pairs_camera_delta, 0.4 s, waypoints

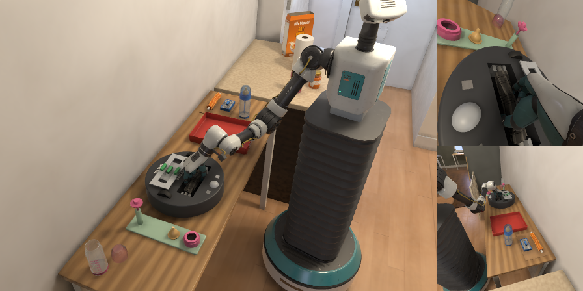R -100 150 1520, 0 78 62, -91 26 -33, 31, tips 15 14 124, 15 78 125, 6 44 71, -10 40 62, -21 39 56. Base. Camera 1126, 1 -78 -62

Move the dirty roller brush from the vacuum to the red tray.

position x=+1 y=-6 z=-6 rotation rx=+0.3 ry=+13.5 rz=+11.3 grip=-19 thumb thumb_x=+1 thumb_y=+13 thumb_z=-2 index index_x=+1 index_y=-12 index_z=-1 middle middle_x=+0 middle_y=+0 middle_z=-4 ring ring_x=+0 ring_y=+0 ring_z=-4 little little_x=+0 little_y=+0 little_z=-3 | base forward=+0 left=+0 turn_left=+0.0
